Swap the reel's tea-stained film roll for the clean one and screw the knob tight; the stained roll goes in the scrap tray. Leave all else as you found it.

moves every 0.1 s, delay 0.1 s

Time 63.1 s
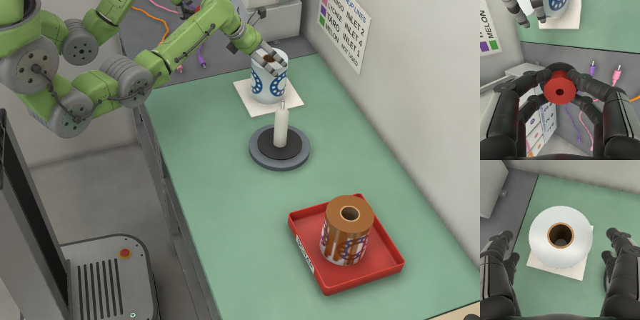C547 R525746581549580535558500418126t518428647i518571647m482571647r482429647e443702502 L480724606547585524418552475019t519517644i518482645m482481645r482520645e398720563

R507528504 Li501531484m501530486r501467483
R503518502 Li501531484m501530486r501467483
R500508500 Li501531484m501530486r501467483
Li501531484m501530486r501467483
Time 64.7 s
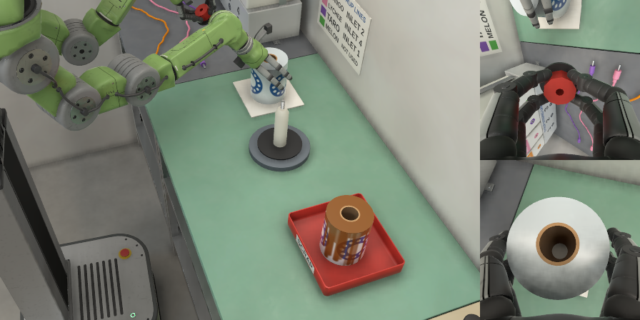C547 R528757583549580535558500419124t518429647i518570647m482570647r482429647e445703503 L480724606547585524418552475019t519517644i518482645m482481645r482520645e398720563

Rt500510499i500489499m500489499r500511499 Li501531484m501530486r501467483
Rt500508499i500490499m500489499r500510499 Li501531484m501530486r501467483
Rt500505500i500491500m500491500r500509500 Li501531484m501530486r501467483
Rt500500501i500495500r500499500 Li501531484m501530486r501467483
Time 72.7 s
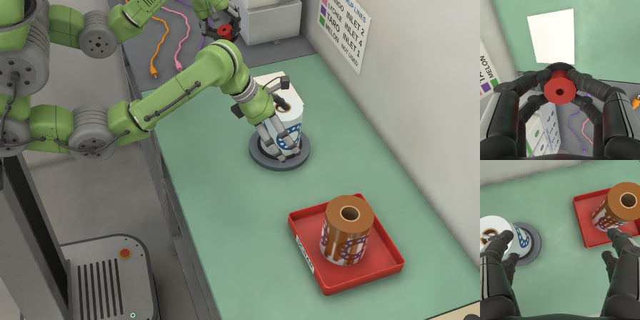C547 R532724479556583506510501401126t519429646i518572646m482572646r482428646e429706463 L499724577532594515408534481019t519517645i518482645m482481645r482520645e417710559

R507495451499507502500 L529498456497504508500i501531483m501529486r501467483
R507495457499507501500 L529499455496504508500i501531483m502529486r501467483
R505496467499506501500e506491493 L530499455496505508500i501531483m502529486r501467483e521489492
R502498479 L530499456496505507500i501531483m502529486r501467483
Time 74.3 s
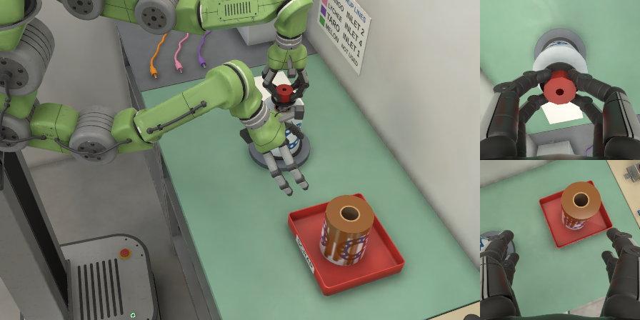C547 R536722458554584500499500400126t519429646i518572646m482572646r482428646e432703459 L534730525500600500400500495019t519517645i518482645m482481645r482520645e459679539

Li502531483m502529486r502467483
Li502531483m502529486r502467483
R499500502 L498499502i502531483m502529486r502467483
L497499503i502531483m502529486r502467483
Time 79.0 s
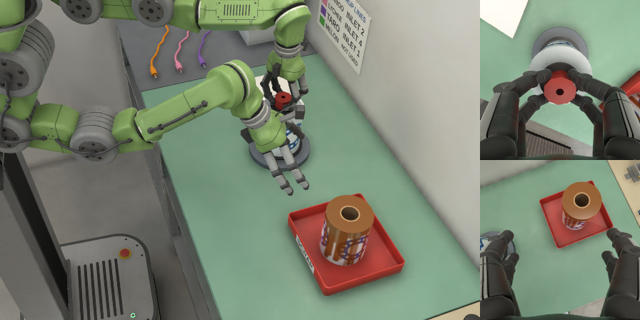C547 R536722459554584500499500400126t519429646i518572646m482572646r482428646e433704459 L534736525500600500565500424019t519517645i518481645m482482645r482520645e458674540

L498500500500558500500i502531483m502529486r502467483
L498500500499558500500i502531483m502529486r502467483
L498500500499557500500i502531483m502529486r502467483
L498500500500557500500i502531483m502529486r502467483
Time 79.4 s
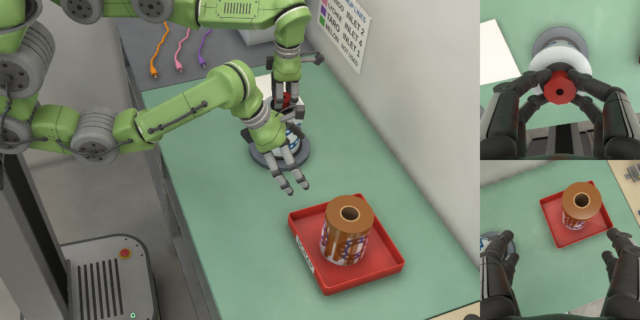C547 R536722459554584500499500400126t519429646i518572646m482572646r482428646e433704459 L534736525500600500488500401019t519517645i518481645m482481645r482520645e458669540

L498500500500541499500i502531483m502529486r502467483
L498500500500519500500i502531483m502529486r502467483
Li502531483m502529486r502467483
Li502531483m502529486r502467483
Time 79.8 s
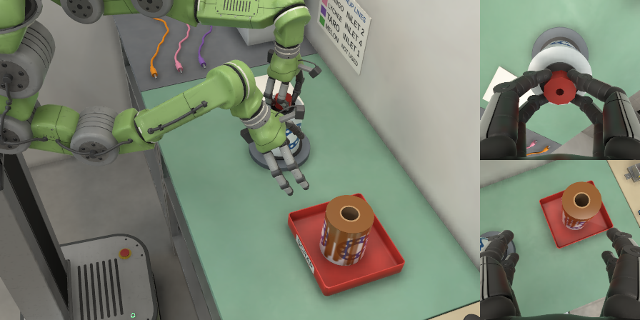C547 R536722459554584500499500400126t519429646i518572646m482572646r482428646e433704459 L534736525500600500444500417019t519517645i518481645m482481645r482520645e458667540

Lt499485493i502529485m502527487r502470485
L498499500t499493498i501514495m501513496r501486495
L498498500499499500500t500501500i500500501m500500501r500500501e500503501
Re502500500 L498498501499498500500i500499500m500499500r500501500e501507501
Re502499500 Lt500502500i500499500m500499500r500501500e501508501
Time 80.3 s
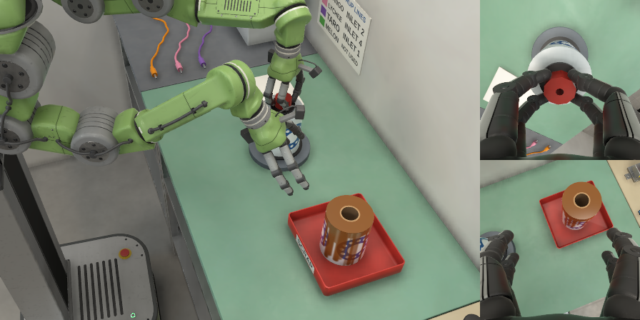C547 R536722459554584500499500400126t519429646i518572646m482572646r482428646e433704459 L534736525500600500445500417023t519518645i518479646m482479646r482522646e458668540

L498499500500497500500t500502500i500499499m500499499r500501499
L498498500500496500500t500504500i500497500m500497500r500503500
L498499501500481499500t499510501i500492500m500492500r500508500
L498499501500460499500i500490501m500491500r500507501
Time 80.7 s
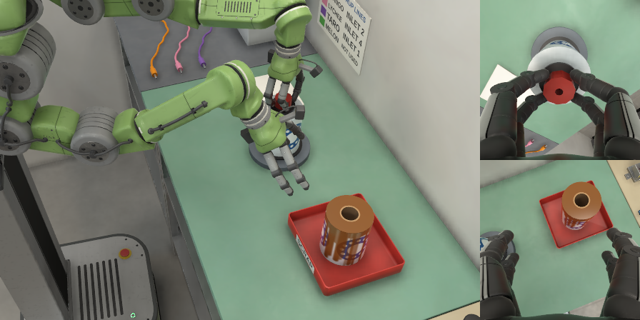C547 R536722459554584500499500400126t519429646i518572646m482572646r482428646e433704459 L534736525500600500455500411031t519523645i518476645m482476646r482525646e458670540

L498499501500447500500i500493501m500492500
L498499501500443500500i500497501m500497501
L498499502500443500500
L498500501500443500500
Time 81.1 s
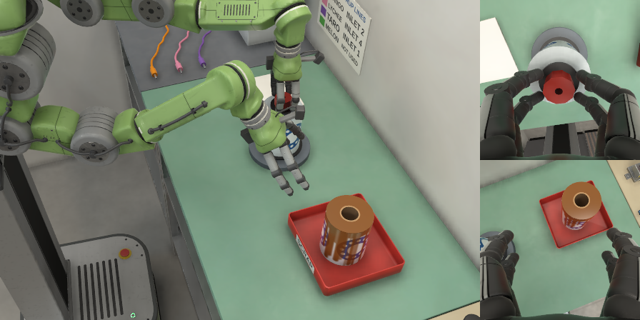C547 R536722459554584500499500400126t519429646i518572646m482572646r482428646e433704459 L534736525500600500531500405044t518529646i518469646m482469647r482529646e458675540

L498499501500443500500t500501501m500501500
L498499501500443500500
L498499501500443500500
L498499501500443500500
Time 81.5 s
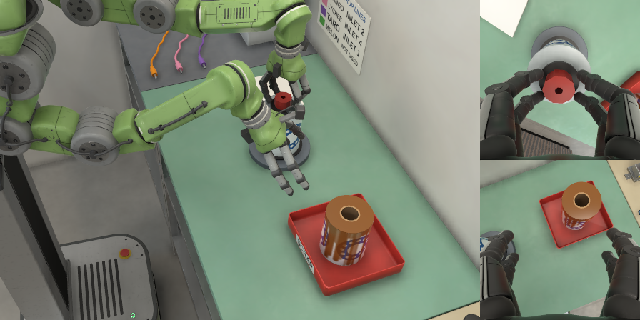C547 R536722459554584500499500400126t519429646i518572646m482572646r482428646e433704459 L535736525500600500591500457045t518530647i518470647m482470647r482529646e458679540

L497499501500443500500
L498499501500444500500
L498499501500444500500
L498499501500443500500
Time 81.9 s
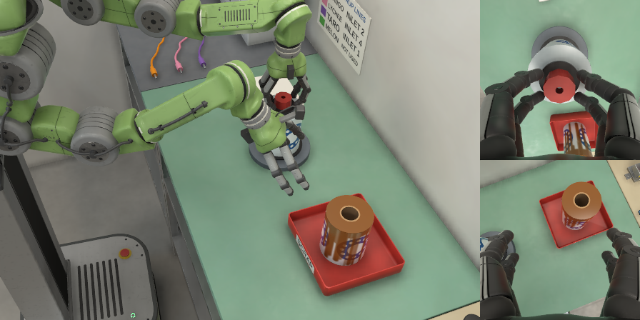C547 R536722459554584500499500400126t519429646i518572646m482572646r482428646e433704459 L534736525500600500593500536045t518530647i518470647m482470647r482529646e459681540

L498499501500443500500
L498499501500443500500
L497499501500443500500
L497499501500443500500
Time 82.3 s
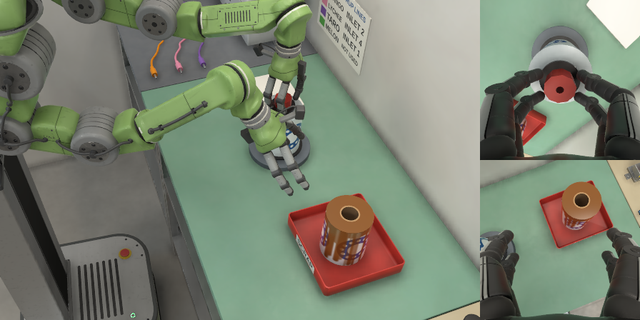C547 R536722459554584500499500400126t519429646i518572646m482572646r482428646e433704459 L534736525500600500537500593045t518530647i518470647m482470647r482529646e459683540

L498499501500443500500
L498499501500443500500
L498499501500443499500
L498499501500444499500
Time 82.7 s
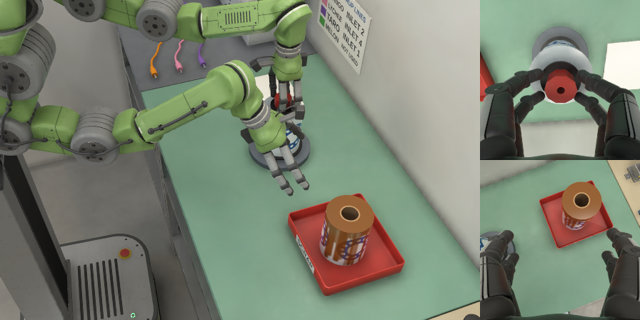C547 R536722459554584500499500400126t519429646i518572646m482572646r482428646e433704459 L534736525500600500458500591045t518530647i518470647m482470647r482529646e459684539

L498499501499444500500
L498499501499443500500
L498499501500443500500
L497500501500443500500
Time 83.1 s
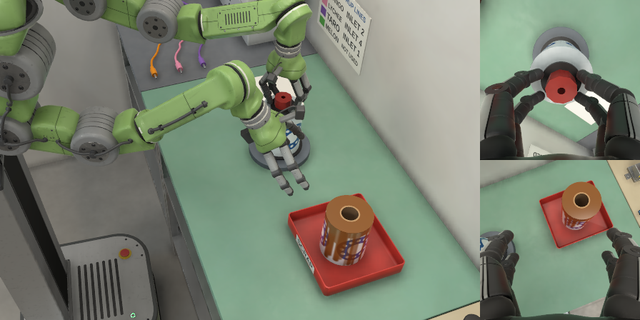C547 R536722459554584500499500400126t519429646i518572646m482572646r482428646e433704459 L534736525500600500405500532045t518530647i518470647m482470647r482529646e459685540

L498499501500459500500
L498499501500481500500
hold
hold
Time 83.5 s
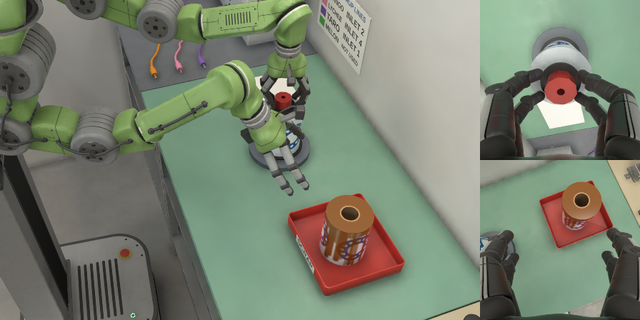C547 R536722459554584500499500400126t519429646i518572646m482572646r482428646e433704459 L534736525500600500400500495045t518530647i518470647m482470647r482529646e459685540

hold
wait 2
L497498501
hold
hold
